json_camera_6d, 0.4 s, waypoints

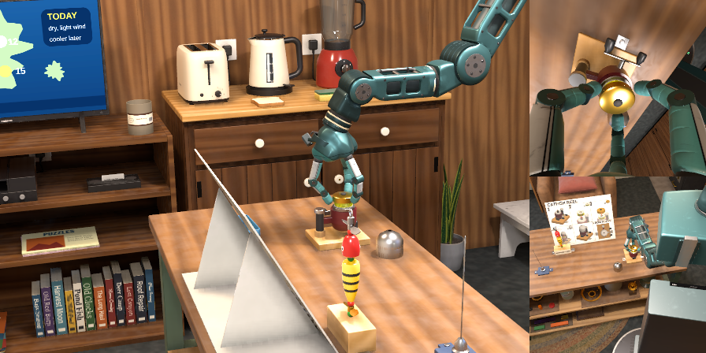R 174 40 1898, 20 93 31, 97 -23 6, 51, tips 0 -33 152, 29 17 153, -30 17 152. Base. Camera 697, -3 -96 -29
{"arm": {"position": [0.174, 0.040, 1.898], "rotation": [-0.129, -0.286, 0.949, 0.972, -0.227, 0.064], "gripper": 0.051, "thumb": [0.000, -0.033, 0.152], "index": [0.029, 0.017, 0.153], "middle": [-0.030, 0.017, 0.152]}, "base": [0.000, 0.000, 0.000]}

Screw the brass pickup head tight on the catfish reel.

{"arm": {"position": [0.174, 0.040, 1.898], "rotation": [-0.128, -0.287, 0.949, 0.972, -0.227, 0.063], "gripper": 0.029, "thumb": [0.000, -0.024, 0.150], "index": [0.017, 0.010, 0.149], "middle": [-0.019, 0.011, 0.150]}, "base": [0.000, 0.000, 0.000]}
